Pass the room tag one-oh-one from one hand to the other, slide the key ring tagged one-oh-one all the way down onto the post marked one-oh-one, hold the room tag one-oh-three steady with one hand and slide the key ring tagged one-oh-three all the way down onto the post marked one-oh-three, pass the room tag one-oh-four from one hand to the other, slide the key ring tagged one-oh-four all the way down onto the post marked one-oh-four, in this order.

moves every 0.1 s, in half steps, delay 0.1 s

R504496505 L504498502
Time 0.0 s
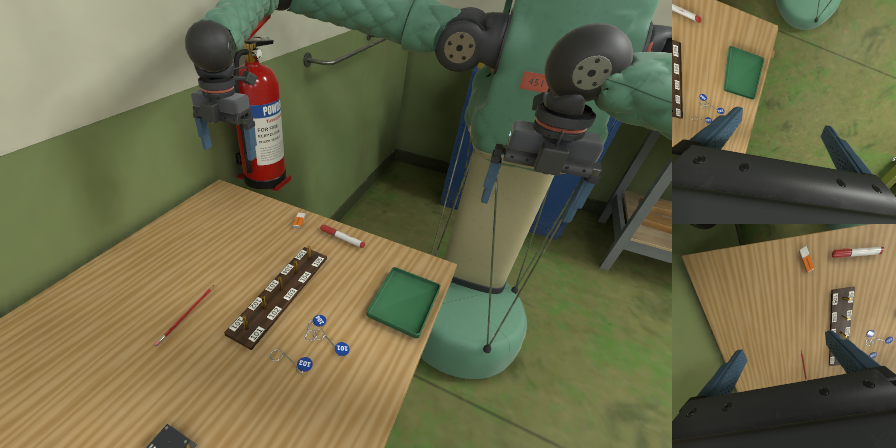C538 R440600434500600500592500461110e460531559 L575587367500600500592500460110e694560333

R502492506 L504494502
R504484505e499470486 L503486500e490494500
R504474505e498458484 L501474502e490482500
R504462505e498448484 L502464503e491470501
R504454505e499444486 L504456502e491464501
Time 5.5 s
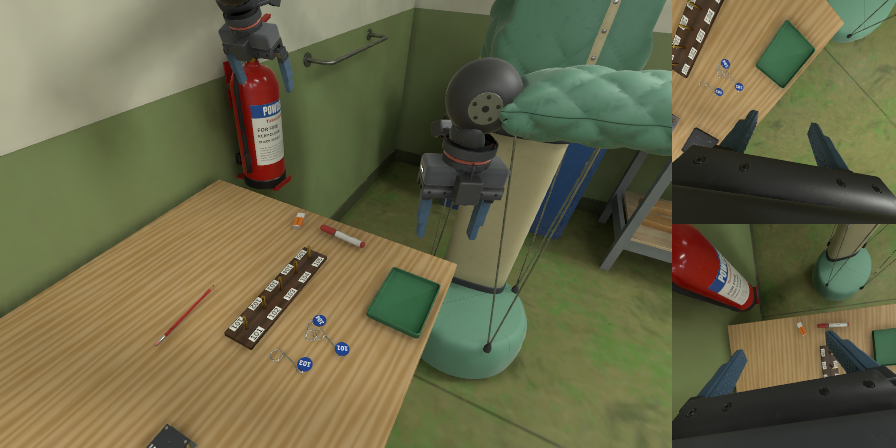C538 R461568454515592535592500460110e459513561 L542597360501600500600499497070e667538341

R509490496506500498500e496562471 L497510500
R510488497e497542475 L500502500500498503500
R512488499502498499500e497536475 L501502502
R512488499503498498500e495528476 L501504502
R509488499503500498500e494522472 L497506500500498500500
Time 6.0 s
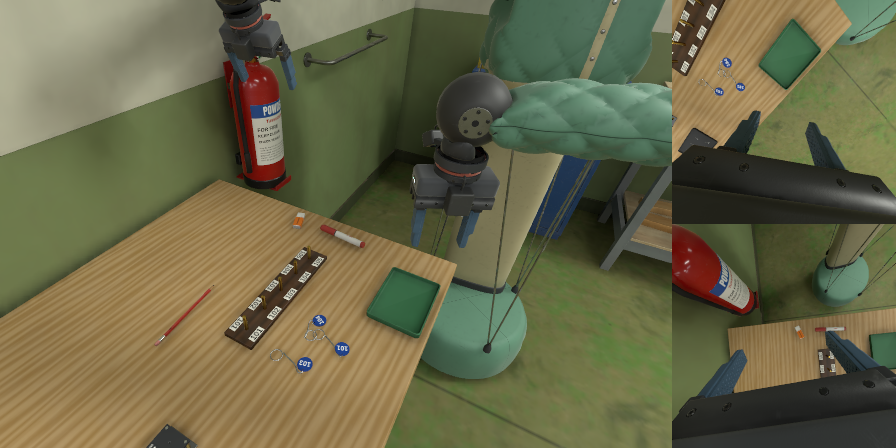C538 R463566452516591539592500461110e458517558 L541600360500600500600500499064e667539341

R508490497504500499500e494520475 L494508499
R508492497504500499500e494512477 L496506501500498500500
R506490498e494506475 L498506501
R507488500503500498500e494502477 L498506501
R510488497503500498500e493502473 L498506501498498501500
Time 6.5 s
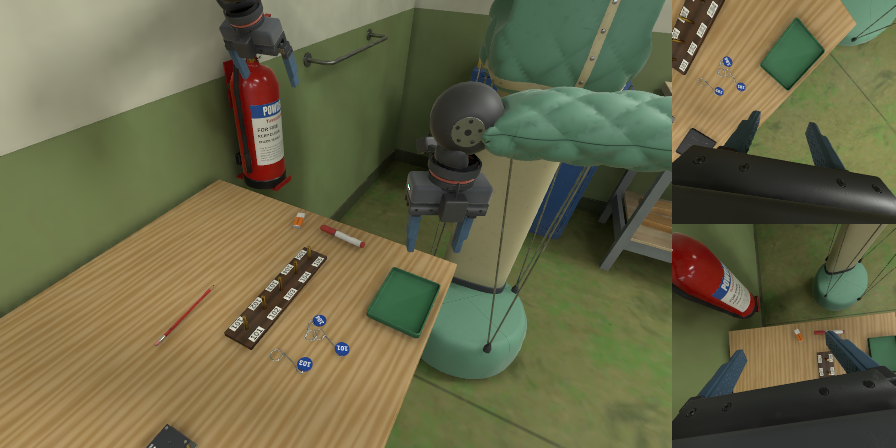C538 R464564451518589542592500461110e457514555 L539603359500600500600500500064e665540342

R509488496e493500473 L500506500
R508488497504500499500e492500476 L500506500500498500500
R507488500e492496476 L498506501
R509490499503500498500e493496480 L496504501500498500500
R509490499503500498500e492496476 L497506500
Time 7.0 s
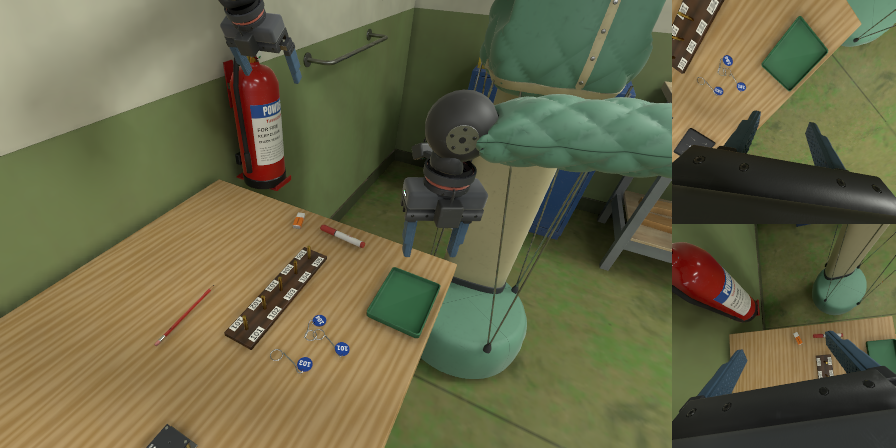C538 R466562450519588545592500461110e456511553 L538605359500600500600500502064e664541343

R509490496e492494476 L498506501500498500500
R509488496503500500500e491490474 L498506501
R509488499504502499500e492492476 L498504501498498501493
R509488499503502498500e491490474 L499506498
R509490496503500498500e492486471 L497506500500498500500
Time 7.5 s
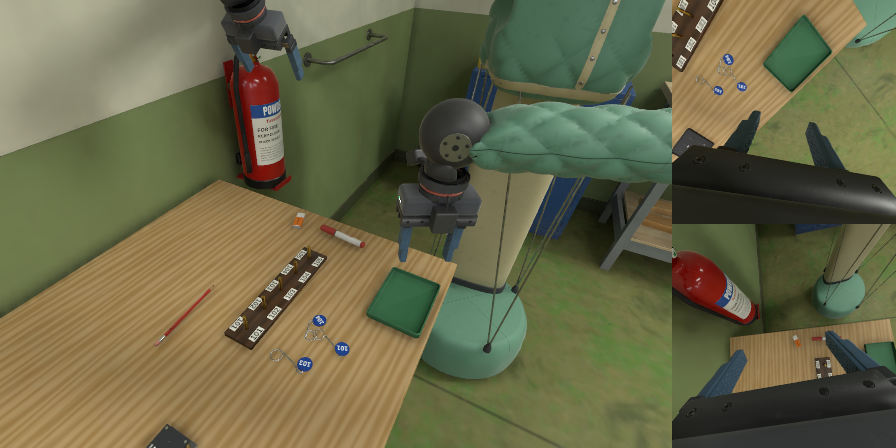C538 R467560449520586548592500460110e456508550 L537608359500600500600500504064e663542343

R511488495503498498500e493482470 L496508501e483504507
R510488497506500498500e493480470 L496510501500498500500e480514510
R508484497504500499500e496480471 L497510500500498500500
R509484496503500498500e496480471 L494506499
R512488496503500498500e496482471 L496508501498498501500
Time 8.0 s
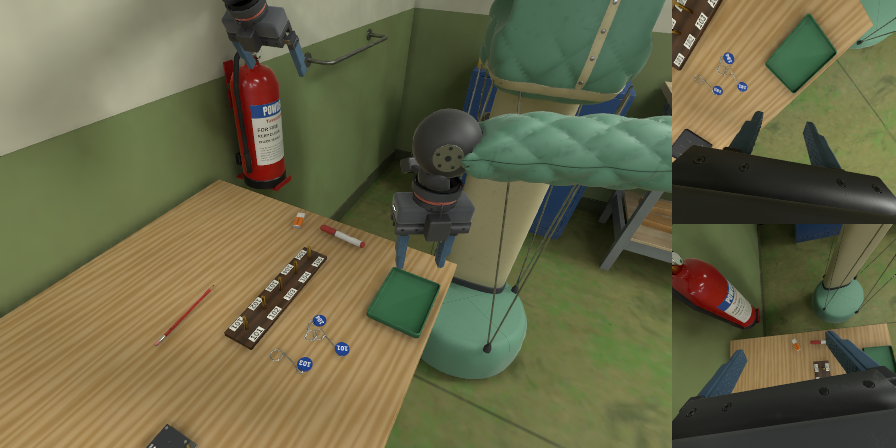C538 R469558447522583551592500461110e455503547 L535611358500600500600500505057e661544344

R510488497504500499500e495482469 L498510501500496500500
R509486496504500499500e495480466 L497510500
R509488496505500496500e495478466 L497508500500498500500
R509488496e496480471 L497510500
R509486496504500499500e496480474 L497508500500498503500
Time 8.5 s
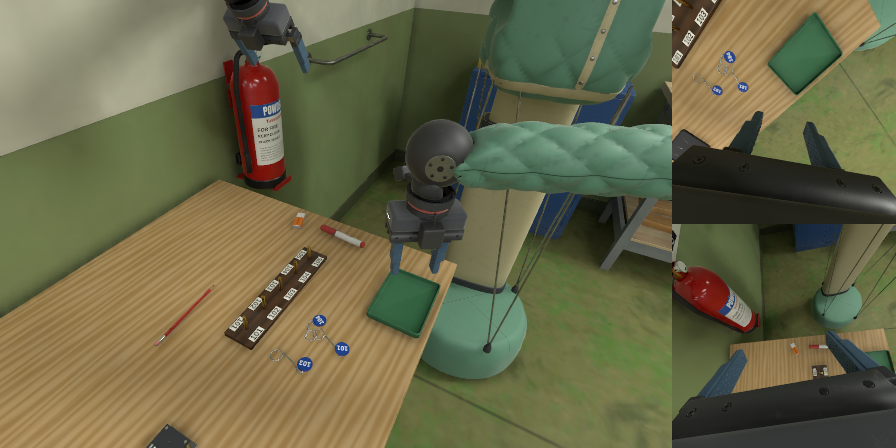C538 R471556446524581554592499461110e454498543 L533614358501600500600499508057e659546346

R510488497504500499500e496478471 L496508501
R512488496503500498500e496478468 L496508501500498500500
R511486495505500496494e496476468 L496508501500496500494
R513486488505496494500e495476456 L483532497500492500500
R521484475506490488482e494474440 L465566493500488500490
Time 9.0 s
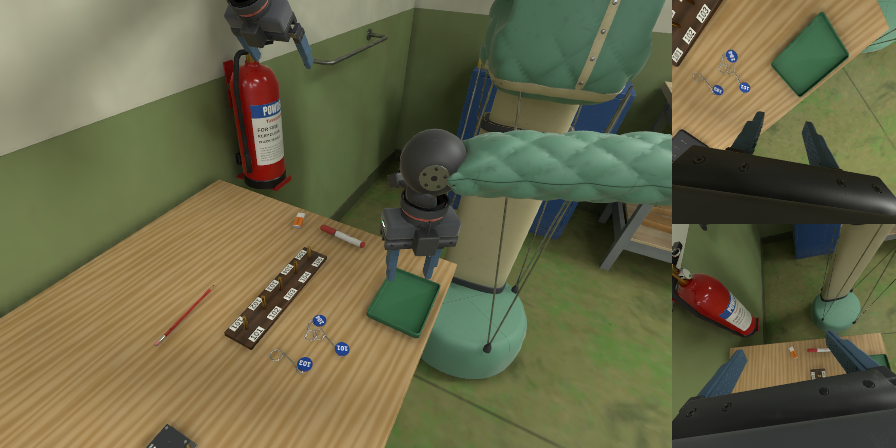C538 R473553444525577558593498462107e454492537 L530620357500600500599500512051e656549348

R516500468498484484500e495474439 L456582490498486501500
R509522469487478482488 L453588490498484501495
R506532474481476481500 L450586492498482501500
R502538476479476481488 L447580492498482501500
R501538474477476482500 L444572491498484501500
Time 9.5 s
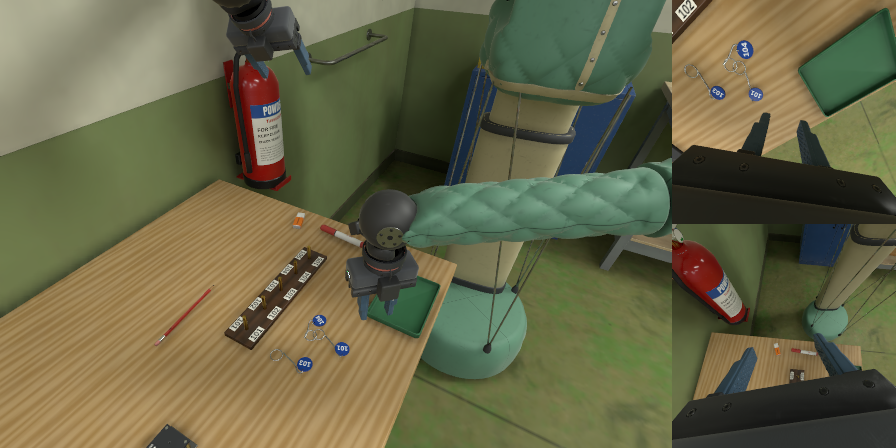C538 R475558436527578556596481480070e453489530 L518641354500600500597500525039e644558356

R501538474477476482488 L440566489498486501500
R502538472477476482500 L449550490498488501500
R502540472477476482488 L468532494498492501500
R504538472477476482500 L485512493500496503500
R504538472477476482488e498504470 L497502500
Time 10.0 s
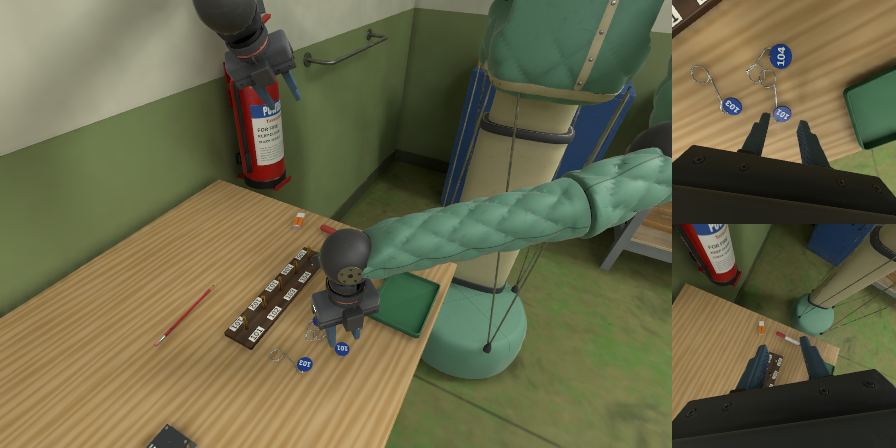C538 R474571427530584545592461511044e452493526 L504656352500600500593500536039e626564371

R504536472477476482500
R503536473479476481488 L504496502498500501500
R501540474479476481500
R501538474477476482496 L501496502
R502530479481480484500
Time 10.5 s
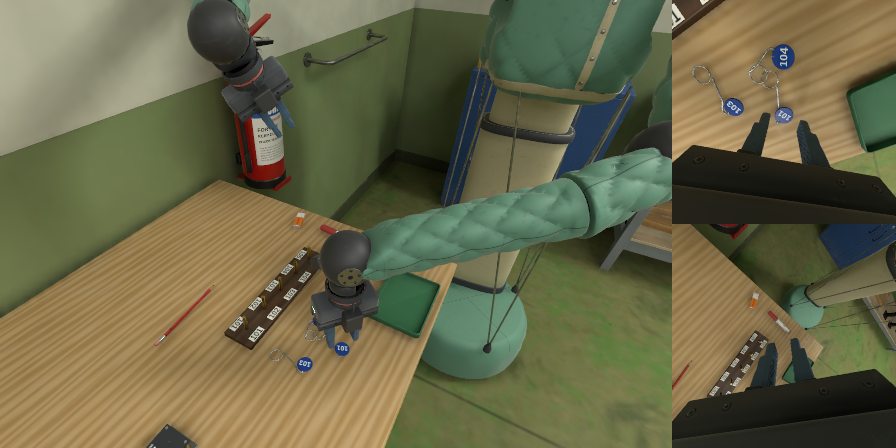C538 R474582419537586535577451540016e452496522 L504656352500600500593500536039e626564371

R501518487489488491500
R504506495492494496500
R506498498
R504496499497498500500
R503498500500498500500
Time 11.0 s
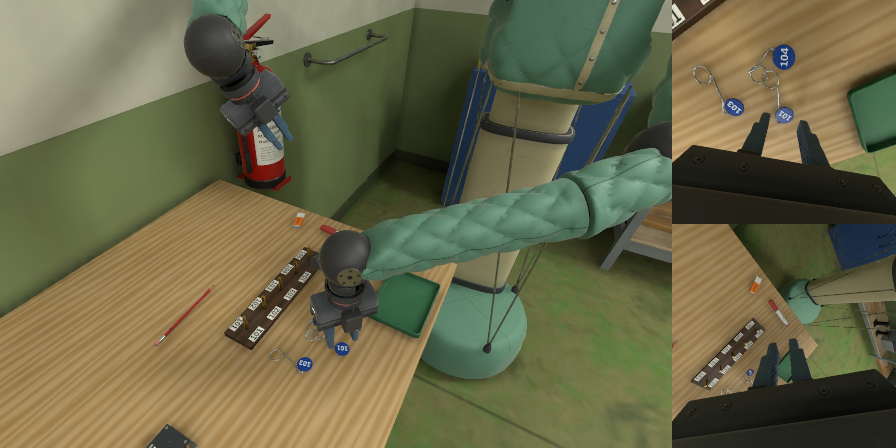C538 R474585417539586532572450548016e452497521 L504656352500600500593501536039e626564370

hold
hold
hold
hold
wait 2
R505494504 L504494502
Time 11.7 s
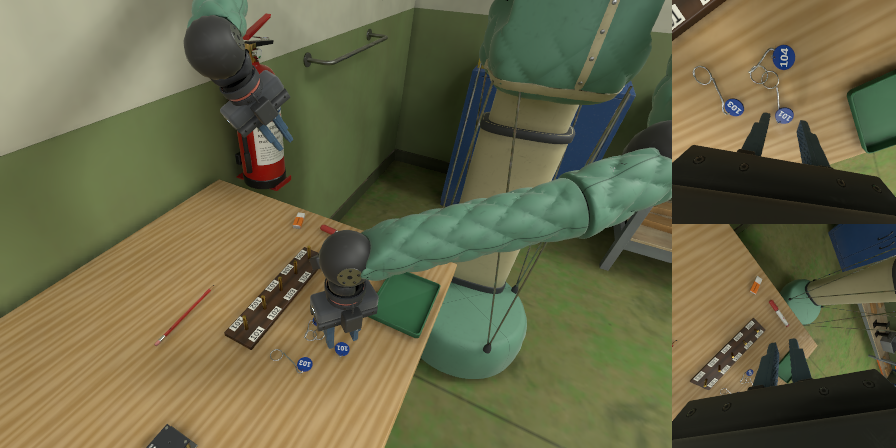C538 R474585417539586533572450548016e452497521 L504656352500600500593500536039e626564371

R507492503 L504492502
R507492503
L504494502
hold
hold
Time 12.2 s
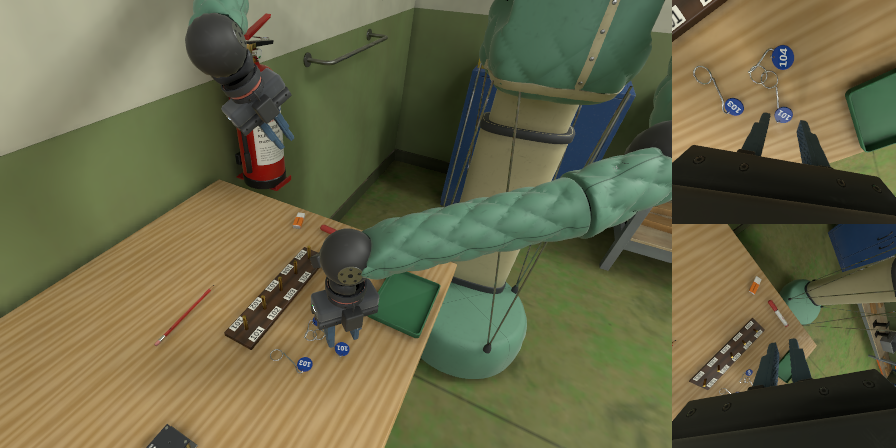C538 R474585418539586533572450548016e452497521 L504656352500600500593500536039e626564370

L503508500500498500500
L504518499500496500500
L506526501500494500500
L503528500
L503522500500498500500
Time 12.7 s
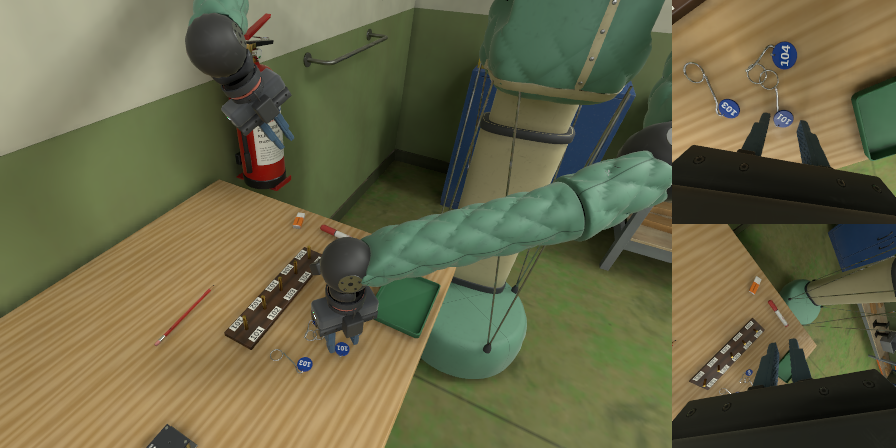C538 R474585418539586533572450548016e452497521 L505661352500600500592500539039e625565372

L504512502
L504504502
hold
hold
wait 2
L501498502500500500486
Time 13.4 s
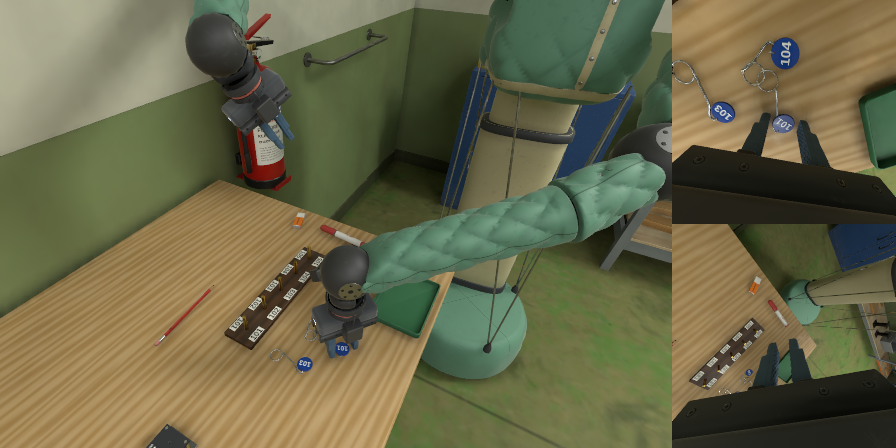C538 R474585418539586533572450548016e452497521 L505664352500600500592500539039e624567374

hold
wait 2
L504500502
hold
R503502498497500500500 L504492502
R506510491496496498500 L504480502
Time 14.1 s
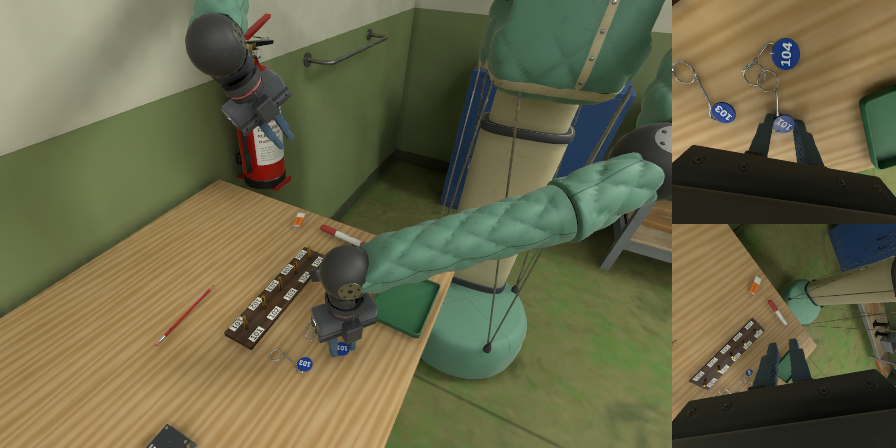C538 R474585417539586532572450549016e452497521 L505664352500600500592500539029e624567374

R512526479493492497500e499502458 L503466500
R516546464486486498500e500506438 L503456500500498500500
R518560450481482494500 L501458502502494503500
R520570443478478494500 L502468503504486509500
R521576440476478495500 L502482506508480514500
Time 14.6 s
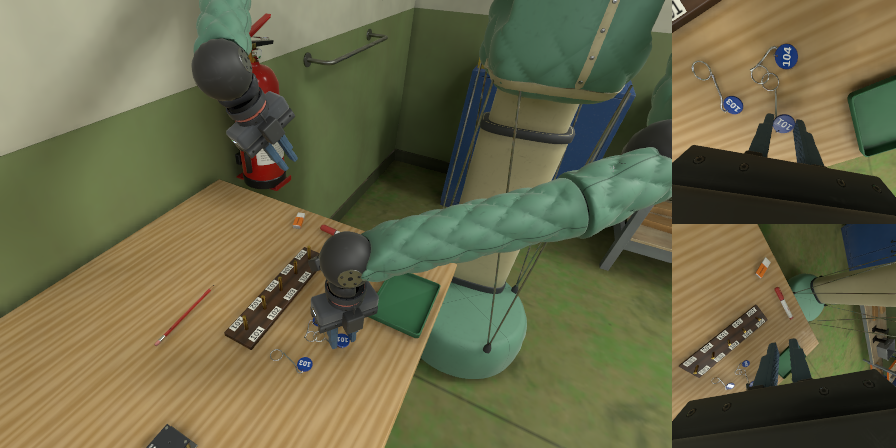C538 R477595409539588528564453560016e452499512 L504656352499600500591501541029e626563370

R523576439476478495500e506534424 L497486507510474517500e515526504
R523576439475478493500e509536424 L497490507511470519500
R524576438475476493500e512544425 L497492507511470522500
R523576439475476493500e514550423 L498490504511470522500e522530504
R523578439475478493500e516554424 L497492507512470521500
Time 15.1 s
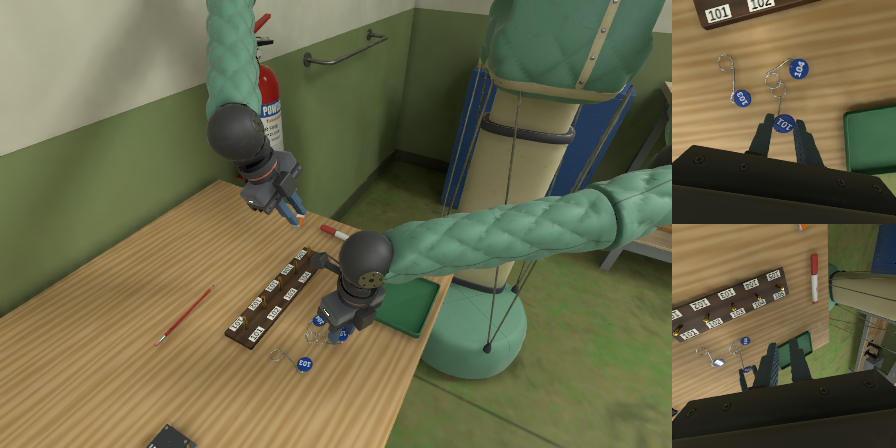C538 R482617392540590517546464581016e453507496 L503653353482598507578510562029e636568367

R523576439476478495500e519560431 L499492506514470519500
R523572439476478495500e523562434 L496488505514470519500
R524576438474478494500e527566431 L496490505515470521500
R521576438475478496500e530570429 L499492508517472520500
R522570435475478496500e534574431 L499488506519472519500
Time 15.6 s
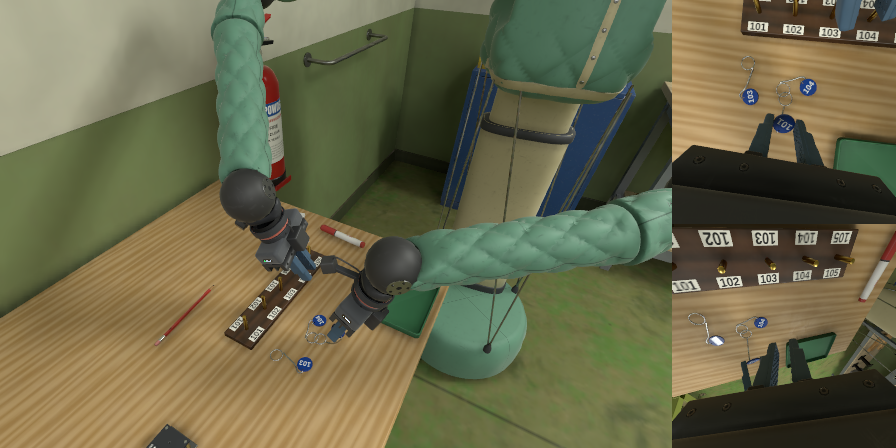C538 R489641373544590505522483596016e459524477 L502652354460591512552512585029e650579366

R523562436476480498500e536568434 L498488504519474519500
R521552448480482500500 L498490504519474519500
R516534464486488501500 L499492506521474519500
R509514481491494501500 L497488507523476518500
R504504495 L499490506523476518500
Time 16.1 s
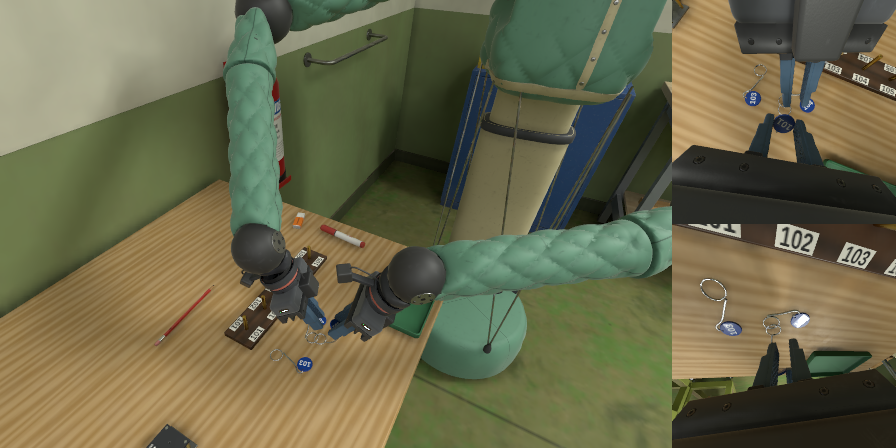C538 R493655360545589498507498600016e464534468 L501650355443581515530503595029e656586369

R503498500 L499488506523474518500
L498488504521476519500
L498490504519480516500
L500492503513486511500
L501494502507492507500
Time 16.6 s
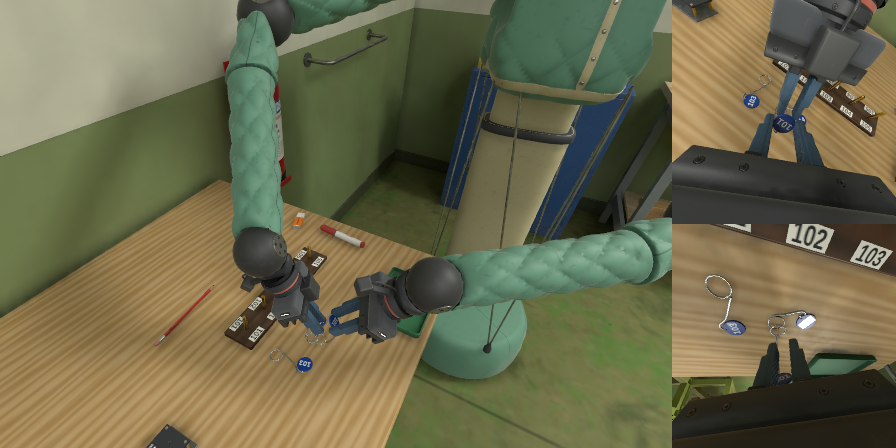C538 R493656359545589497506500600016e465535467 L500648356427566516508484598029e664596375

hold
L502496503501498502500
R503496500
hold
hold
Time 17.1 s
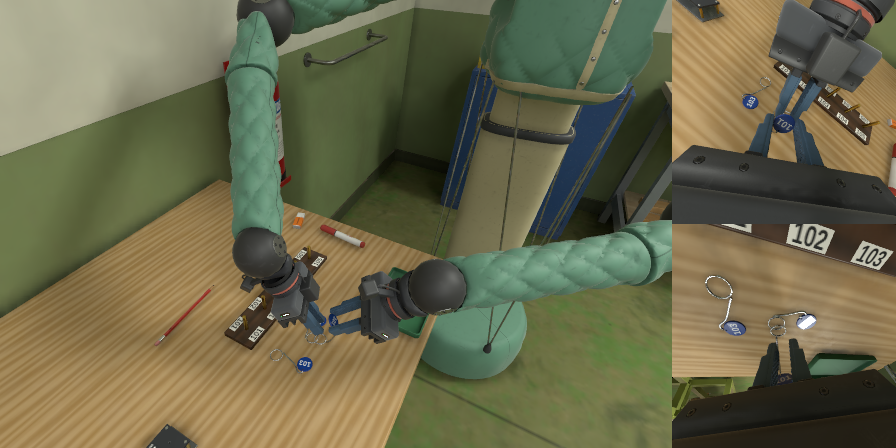C538 R493656359545589497506500600016e465535467 L499647356425564516505482598029e664597376

hold
hold
R497506500499506498500
R493514497500510497500
R493518497500512497500
R496518495499510498500
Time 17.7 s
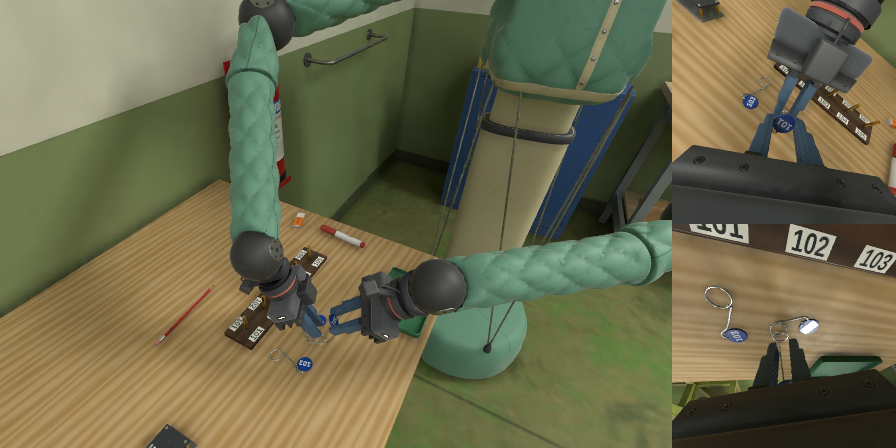C538 R492658359546589495511500599016e465537467 L499647356425564516505482598029e664597376

R498516501499506498500
R501512502
R503506500
R504504502
R504504502
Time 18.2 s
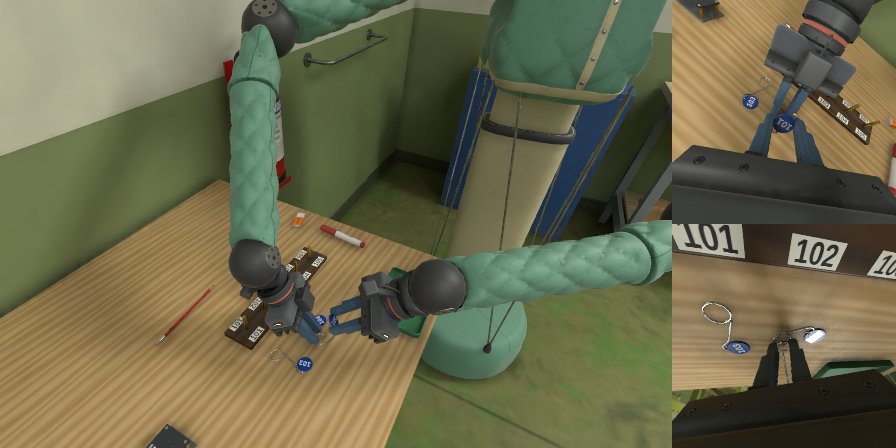C538 R491662358547588493514500599016e466540467 L499647356425564516505482598029e664597376

Re514512478
hold
hold
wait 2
L503494500
L503492500
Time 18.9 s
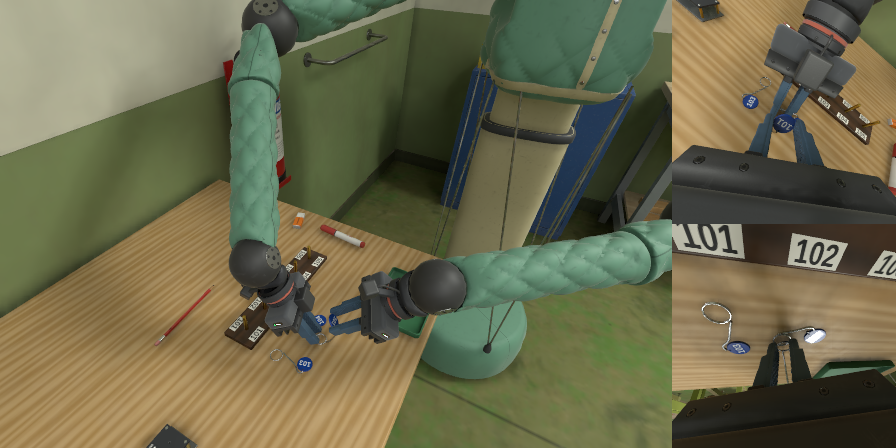C538 R491662358547588493515500599016e466540466 L499647356425564516505482598029e664597376

L503490500
L502490503
L502490503
L503490500
L503488500
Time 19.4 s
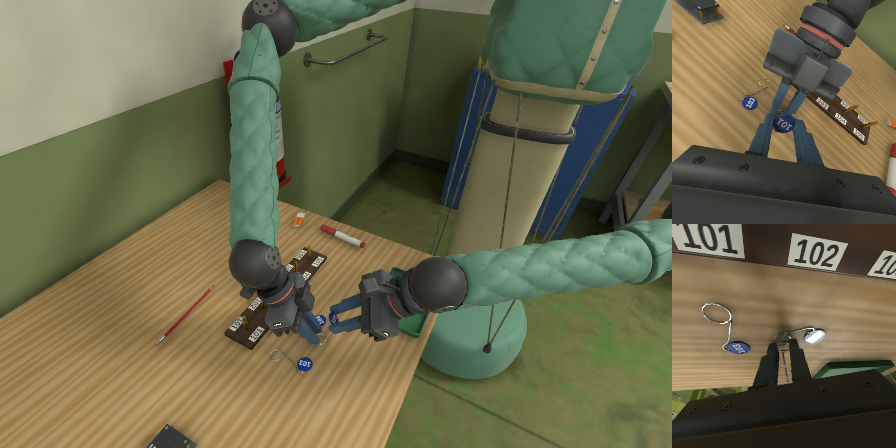C538 R491662358547588493515500599016e466540466 L499646356425564516505482598029e664597376

L503488500
L503488500
L503488500
hold
hold
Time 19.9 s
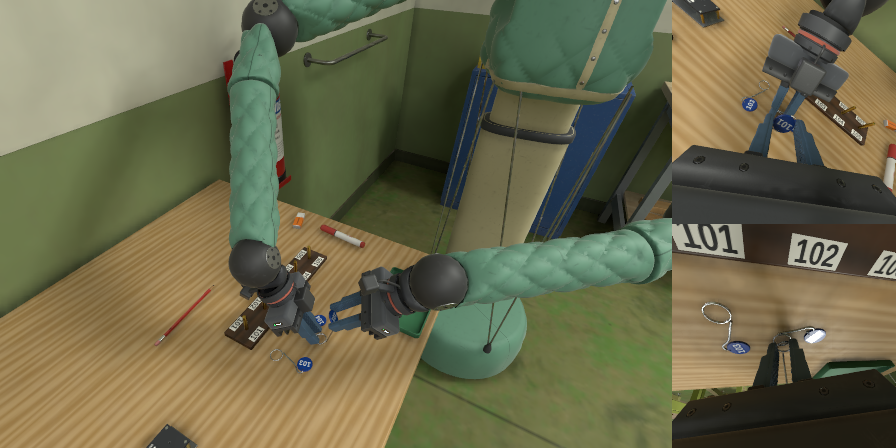C538 R491662358547588493515500599016e466540466 L499644356425564516505482598029e664596375

hold
L506494501
hold
L503494500
hold
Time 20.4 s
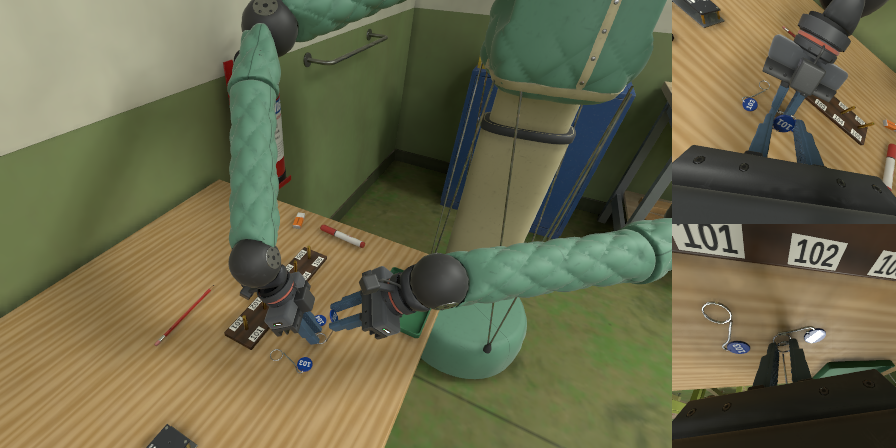C538 R491662358547588493515500599016e466540466 L500644356425564516505482598029e665596375

hold
hold
hold
hold
hold
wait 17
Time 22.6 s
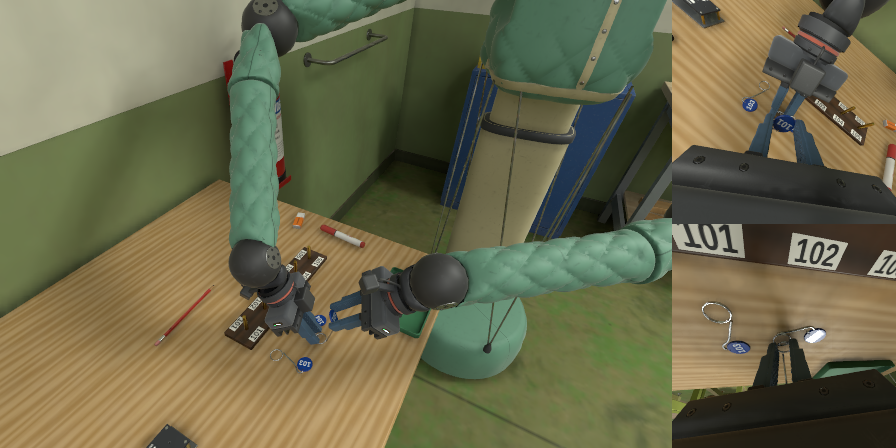C538 R491662358547588493515500599016e466540466 L499644356425564516505482598029e664596375

hold
hold
hold
hold
hold
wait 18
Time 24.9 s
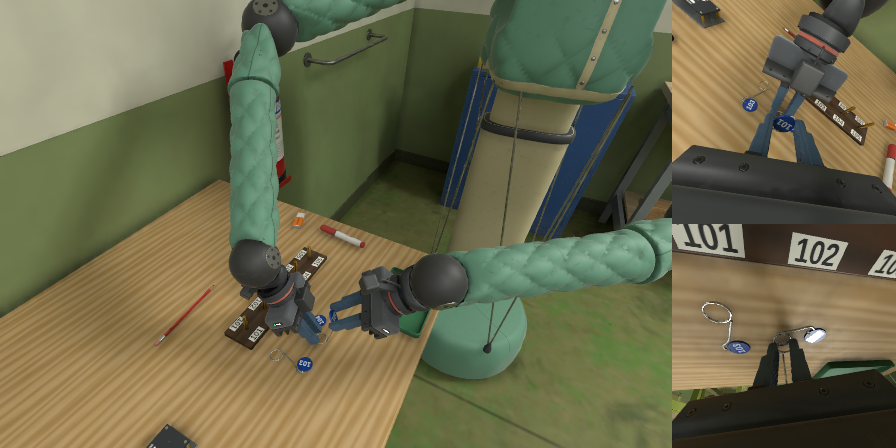C538 R491662358547588493515500599016e466540466 L499644356425564516505482598029e664596375

hold
hold
hold
hold
hold
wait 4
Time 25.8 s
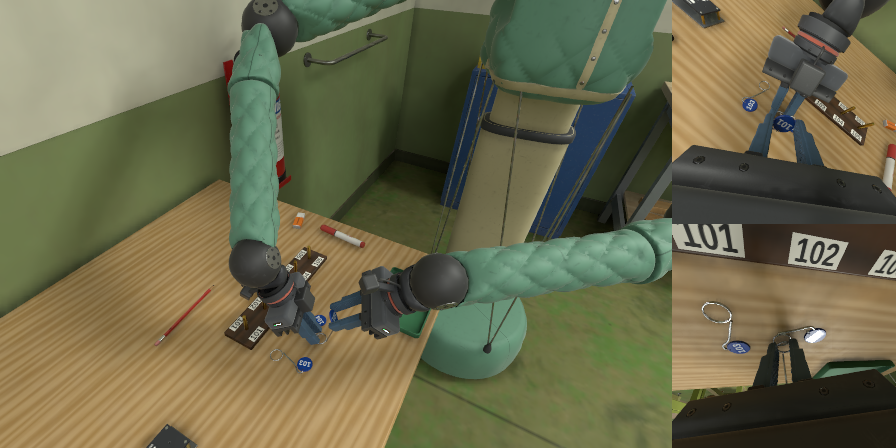C538 R491662358547588493515500599016e466540466 L499644356425564516505482598029e664596375

hold
hold
hold
hold
hold
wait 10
